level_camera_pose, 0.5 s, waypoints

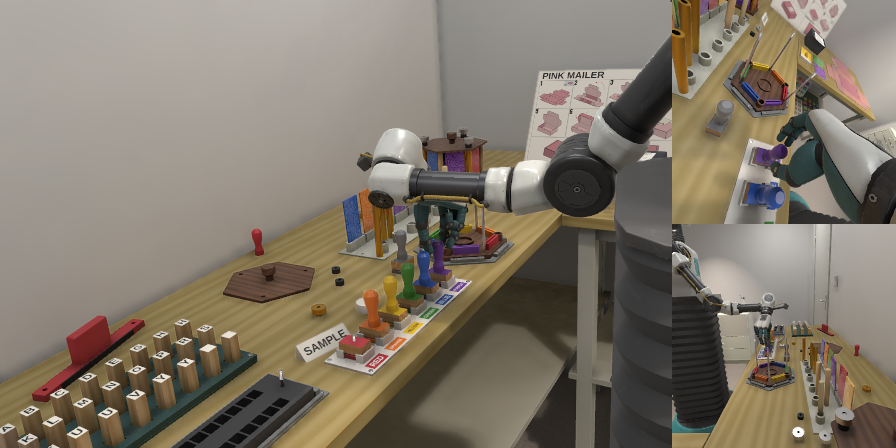R 145 460 1203, 0 100 -1, 75 1 66, 32, tips 15 23 124, 24 70 125, 6 70 125, -10 41 59, -22 41 53. Base. Camera 546, -3 32 95, 99 10 0
R536615551500600499575501566032t500500500i500500500m500500500r500500500l500500500 B500500500

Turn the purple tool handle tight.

R536615551501600499475501597032t500499500r500500506l501499505
